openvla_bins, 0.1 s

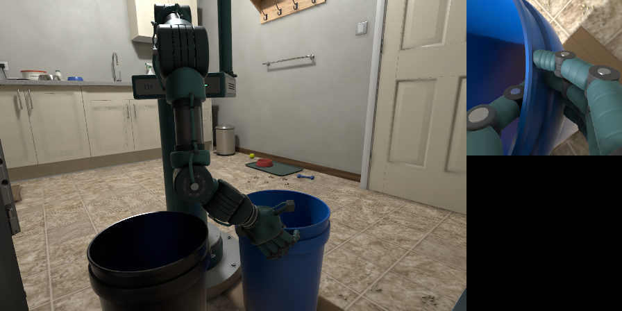R 145 228 710, 68 51 52, 5 68 -73, 11, tips 0 -14 144, 35 -3 141, 12 6 145, -12 22 146, -35 29 147. Camera 724, -2 -98 -22

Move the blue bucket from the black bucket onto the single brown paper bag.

128 121 126 128 128 128 68 128 122 128 128 135 130 128 134 129 128 132 128 128 132 128
